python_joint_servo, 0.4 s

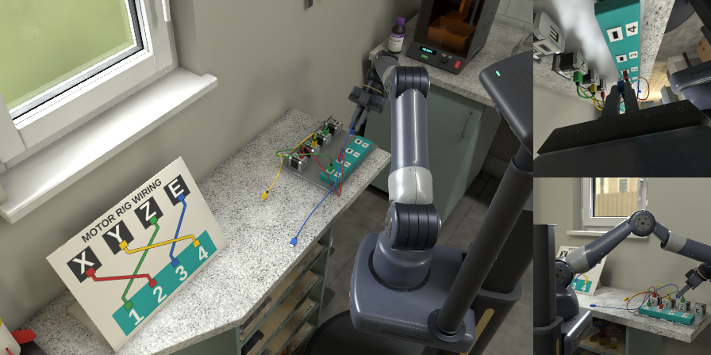R joints 79 63 45 24 107 30, 241 -474 125, 27 61 -74, -94 35 -6, 11. Torso joints 531. Base. Camera 223 851 1180, 16 -69 -71, -97 -23 0
arm.servo_j([1.376, 1.091, 0.785, 0.415, 1.873, 0.529])
arm.gripper.move(0.011)
torso.move(0.531)
base.move(0.000, 0.000, 0.000)

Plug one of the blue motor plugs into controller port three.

arm.servo_j([1.395, 1.156, 0.742, 0.372, 1.831, 0.584])
arm.gripper.move(0.000)
